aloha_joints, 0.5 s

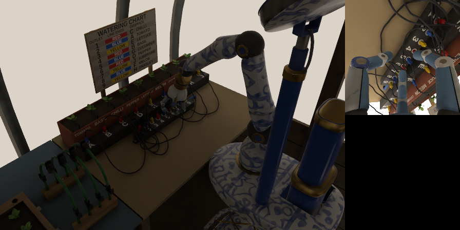R joints -15 10 -13 121 9 32 -7, 499 37 150, 30 6 -95, 95 4 30, 46, tips 0 -30 147, 28 16 147, -27 15 147. Torso joints 489. Base. Camera -322 887 1037, 55 -57 -62, -73 -68 -1
[-0.266, 0.183, -0.225, 2.105, 0.157, 0.556, -0.114, 0.32, 0.000, -0.030, 0.147, 0.028, 0.016, 0.147, -0.027, 0.015, 0.147, 0.489, 0.000, 0.000, 0.000]

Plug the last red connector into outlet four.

[-0.331, 0.105, -0.246, 2.018, 0.012, 0.881, 0.085, 0.31, 0.000, -0.030, 0.147, 0.027, 0.015, 0.147, -0.026, 0.015, 0.147, 0.489, 0.000, 0.000, 0.000]
